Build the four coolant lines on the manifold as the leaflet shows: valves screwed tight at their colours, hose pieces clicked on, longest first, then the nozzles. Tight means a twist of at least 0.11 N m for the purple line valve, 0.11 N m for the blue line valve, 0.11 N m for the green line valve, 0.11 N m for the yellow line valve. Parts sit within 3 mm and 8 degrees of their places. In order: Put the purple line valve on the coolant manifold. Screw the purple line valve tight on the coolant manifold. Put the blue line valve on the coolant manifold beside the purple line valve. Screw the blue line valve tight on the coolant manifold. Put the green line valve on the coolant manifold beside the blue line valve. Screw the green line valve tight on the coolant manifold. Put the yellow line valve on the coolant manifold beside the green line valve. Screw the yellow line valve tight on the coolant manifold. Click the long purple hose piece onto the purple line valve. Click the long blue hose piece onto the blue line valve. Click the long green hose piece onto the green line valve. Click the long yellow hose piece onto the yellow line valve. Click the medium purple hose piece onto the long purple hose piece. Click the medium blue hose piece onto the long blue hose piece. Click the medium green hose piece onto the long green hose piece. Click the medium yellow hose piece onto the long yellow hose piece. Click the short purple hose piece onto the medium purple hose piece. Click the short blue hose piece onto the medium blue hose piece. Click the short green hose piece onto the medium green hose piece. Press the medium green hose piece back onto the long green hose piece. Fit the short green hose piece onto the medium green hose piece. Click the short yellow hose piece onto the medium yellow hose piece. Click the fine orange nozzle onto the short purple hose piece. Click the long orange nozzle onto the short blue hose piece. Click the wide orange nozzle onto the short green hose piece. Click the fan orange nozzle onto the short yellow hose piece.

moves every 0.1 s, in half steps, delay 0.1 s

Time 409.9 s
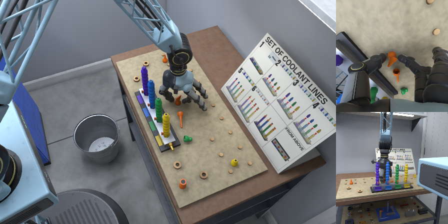C556 R508731412503600501599497484033t500471675i530612667m500528678r470613666e441567392

Ri500507494r500508494
R500496500r500506496
R500492500
R498484499m500500501
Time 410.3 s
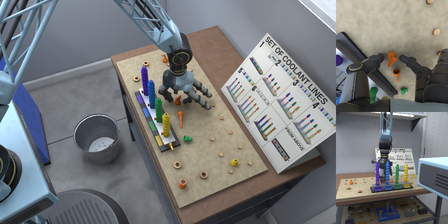C556 R508731412503600501599497484038t500468676i530623658m500530678r470624657e441567392

R498476499r500501499
R498470499
R498468499
R501470498500498500500
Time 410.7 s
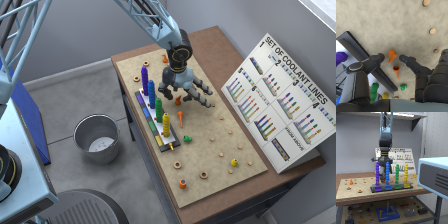C556 R508726412503600501599497484038t500468676i530624657m500530678r470623658e439564390

R504474495499494502500
R506476482500478507500
R508478466501460516500e538484458
R514484453505448521500
